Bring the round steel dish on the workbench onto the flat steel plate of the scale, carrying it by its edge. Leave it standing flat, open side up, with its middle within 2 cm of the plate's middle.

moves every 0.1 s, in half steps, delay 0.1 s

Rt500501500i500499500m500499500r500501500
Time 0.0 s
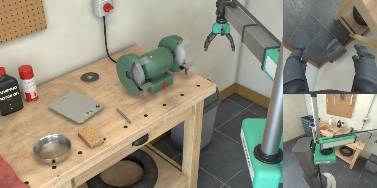C534 R598743722500600500400500505126t518426647i518574647m482574647r482426647e603681697

R498500488t500509500i500491500m500491500r500509500
R498500472500500502500t500512500i500488500m500488500r500512500
R497500446501502504500t500511500i500489500m500489500r500511500
R496500418501502504500t500508499i500490499m500490499r500510499
R493500400501502504500t500506500i500489500m500489500r500511500
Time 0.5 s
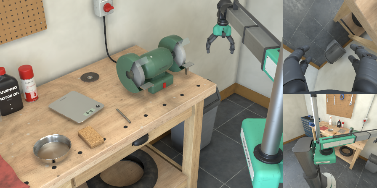C534 R598743713498600500400498505106t518439647i518561647m482561647r482439647e603681691

R492500392501504504500t500505500i500489500m500489500r500511500
R490500390501504506500t500506500i500488500m500488500r500512500
R486500391501504506500t500507500i500489500m500489500r500511500
R478500394501504506500t500508500i500489500m500489500r500511500
R470500395501502506500t500508500i500488500m500488500r500512500
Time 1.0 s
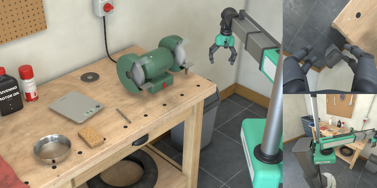C534 R595743683494600502401494509079t518449647i518544647m482544647r482456647e604681661

R462500396501502506500t500509500i500488500m500488500r500512500
R455498401501504506500t500509500i500489500m500489500r500511500
R444500406499504506500t500510500i500495500m500495500r500505500
R438498409499502506500t500512500i500496500m500496500r500504500
R433498414501502506500t500501499i500497499m500497499r500503499
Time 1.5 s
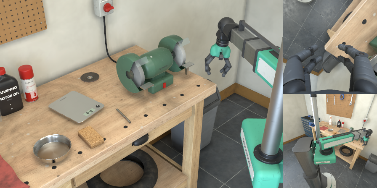C534 R582742656488599503401488512050t518463647i518530647m482530647r482470647e597681632

R429498416501504506500t500507498i500485496m500485496r500515496
R425500421501504506500t500505500i500499500m500499500r500501500
R422500425501502506500t500504501
R418498426501502506500t500501501i500502501m500502501r500498501
R418496426501504506500t500501500i500503500m500503500r500497500
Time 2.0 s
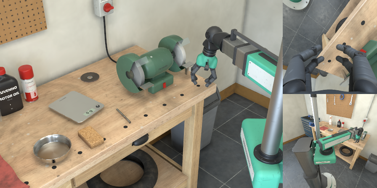C534 R561742633484599505402483514039t518471647i518526646m482526646r482474646e584681610

R416496428499504506500i500502500m500502500r500498500
R417498432499502506500
R415498432501502506500
R413498433501502508500
R413498433501502508500
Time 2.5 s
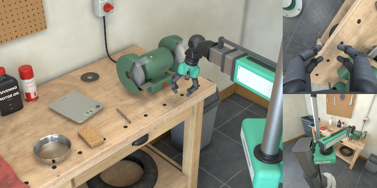C534 R537741614479598506404478517039t518472646i518527646m482527646r482473646e567681592

R413498435501504506500
R413496435501504506500
R411496437499502506500
R411496437499502506500
R411496437501502506500
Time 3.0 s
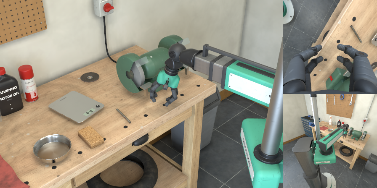C534 R513741596474596507406473520039t518472646i518527646m482527646r482473646e549681576

R411496435501504508500
R411496437501504508500
R410496439501502506500
R409496437499502506500
R409496437499502506500
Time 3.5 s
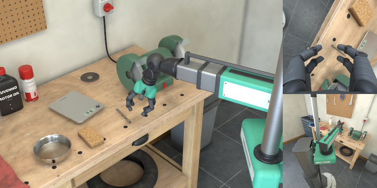C534 R488739578469595510408468522039t518472646i518527646m482527646r482473646e530681561

R411494437501502506500
R411494437501504506500
R412496439501504506500
R410496439501502506500
R409496437501502508500
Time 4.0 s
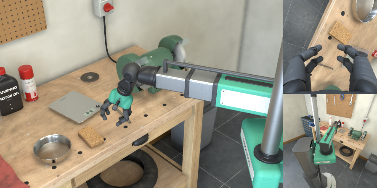C534 R463738561465593511410463525039t518472646i518527646m482527646r482473646e510681547

R409496437501502508500
R410496439499502506500
R410494439499504506500
R411494437501504506500
R416494440501502506500
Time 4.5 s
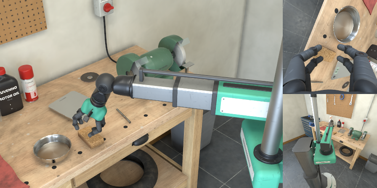C534 R438737544460591513414458527039t518472646i518527646m482527646r482472646e489681532

R423494449501502506500
R441496461
R462498473500500502500
R480498484
hold
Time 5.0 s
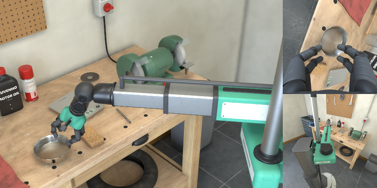C534 R421736533457589515415455528039t518472646i518527646m482527646r482472646e473681521

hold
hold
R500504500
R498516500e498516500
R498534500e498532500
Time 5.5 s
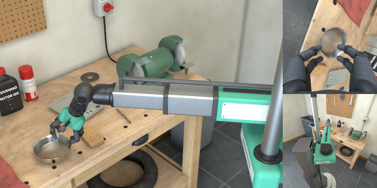C534 R421737532457589514415455528039t518472646i518527646m482527646r482472646e472682520

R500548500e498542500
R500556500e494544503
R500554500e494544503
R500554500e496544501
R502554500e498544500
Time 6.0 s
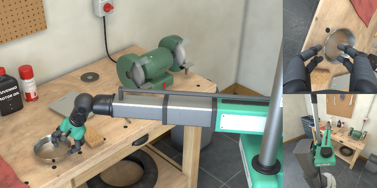C534 R421749532458590514415456528039t518472646i518527646m482527646r482472646e471693520

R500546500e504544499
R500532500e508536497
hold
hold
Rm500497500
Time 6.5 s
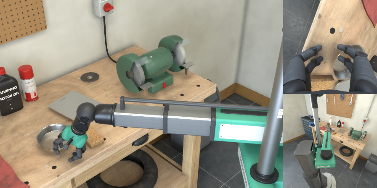C534 R421757532457589515415455528039t518472646i518527646m482531647r482472646e472702520

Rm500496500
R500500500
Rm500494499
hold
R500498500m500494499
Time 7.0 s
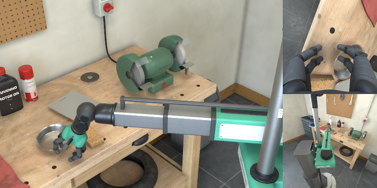C534 R421757532457589514415455528039t518472646i518527646m482530647r482472646e472702520

R500486500e500486500
R500468498e500470498
R500454498m500495499e502458498
R500452500m500501500e502456500
R500458502e500456500
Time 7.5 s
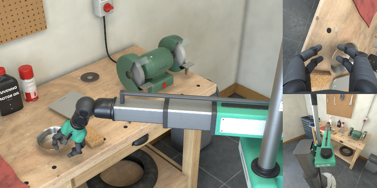C534 R421750532457589514415455528039t518472646i518527646m482525646r482472646e472696520

R500470500e500468500
R500486500m500502500e500486500
hold
hold
R499500504500506500500
R497500508500512500500
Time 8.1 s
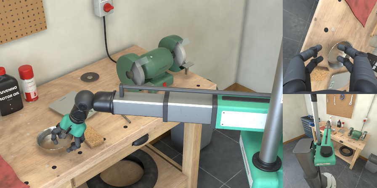C534 R421744532457589514415455528039t518472646i518527646m482528646r482472646e472689520

R496500515500518500500
R495500521500524500500
R493500523500528500500
R493500523500530500500
R493500521500528500500
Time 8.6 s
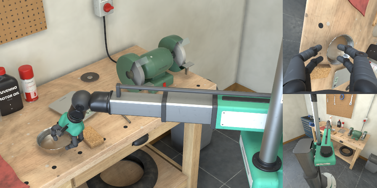C534 R420744537460589522422455544039t518472646i518527646m482528646r482472646e469689520

R494500519502524500500
R496500515502518500500
R497500510500510500500
R499500504500504500500
hold
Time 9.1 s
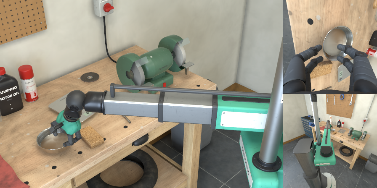C534 R418744542466589529432455558039t518472646i518527646m482528646r482472646e464689520

R500500500
hold
hold
R500510500e502512500
R500528500e502528500
R500542500e500540500
